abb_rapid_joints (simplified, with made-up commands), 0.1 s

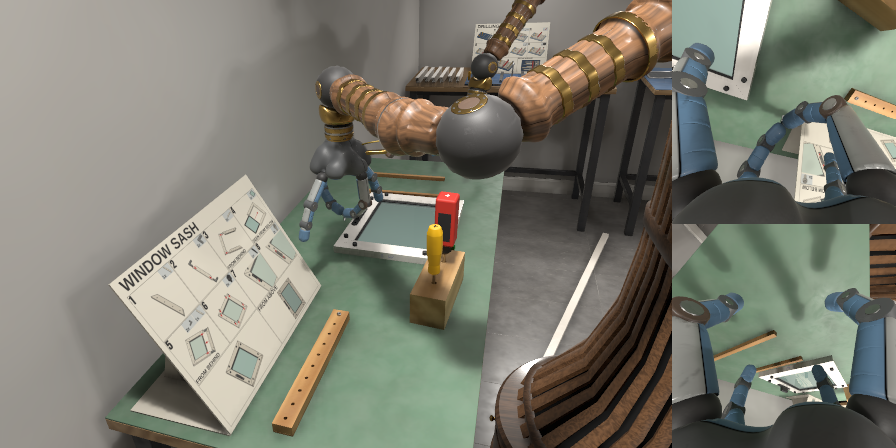R joints 84 99 -139 123 75 -25 -61, 442 -437 73, 20 28 -94, -17 95 25, 149, tips 0 -84 179, 85 0 179, 0 84 179, -84 0 179. L joints 42 69 -91 98 68 -91 25, 687 171 151, 0 0 -100, -86 51 0, 2, tips 0 11 162, 121 0 174, 0 -11 161, -121 0 174. Torso joints 466. Base. Camera 442 1147 653, 23 -86 -46, -97 -23 -6
T_ROB_R: MoveAbsJ [84.0,99.1,-138.7,122.8,75.5,-25.1,-60.7], v10, fine, tool0;
T_ROB_R: g_MoveTo 148.8;
T_ROB_R: Set_thumb [0.0,-84.2,179.2];
T_ROB_R: Set_index [84.7,0.2,179.3];
T_ROB_R: Set_middle [0.0,84.2,179.2];
T_ROB_R: Set_ring [-84.1,-0.2,179.1];
T_ROB_L: MoveAbsJ [42.2,68.7,-91.4,97.7,68.5,-91.4,25.0], v10, fine, tool0;
T_ROB_L: g_MoveTo 2.4;
T_ROB_L: Set_thumb [0.0,11.3,161.7];
T_ROB_L: Set_index [120.8,0.1,174.1];
T_ROB_L: Set_middle [-0.3,-10.7,161.4];
T_ROB_L: Set_ring [-120.5,-0.1,174.4];
Set_torso [466.3];
Set_base [0.0,0.0,0.0];

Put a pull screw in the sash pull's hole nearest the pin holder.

T_ROB_R: MoveAbsJ [84.0,99.1,-138.7,122.8,75.4,-25.1,-60.7], v10, fine, tool0;
T_ROB_R: g_MoveTo 149.3;
T_ROB_R: Set_thumb [0.0,-84.4,179.2];
T_ROB_R: Set_index [85.1,0.2,179.2];
T_ROB_R: Set_middle [0.0,84.5,179.2];
T_ROB_R: Set_ring [-84.5,-0.2,179.1];
T_ROB_L: MoveAbsJ [36.3,68.1,-90.5,95.1,67.9,-91.4,27.5], v400, fine, tool0;
T_ROB_L: g_MoveTo 0.0;
T_ROB_L: Set_thumb [0.0,9.5,160.4];
T_ROB_L: Set_index [120.9,0.1,174.1];
T_ROB_L: Set_middle [-0.2,-8.5,159.3];
T_ROB_L: Set_ring [-120.6,-0.1,174.3];
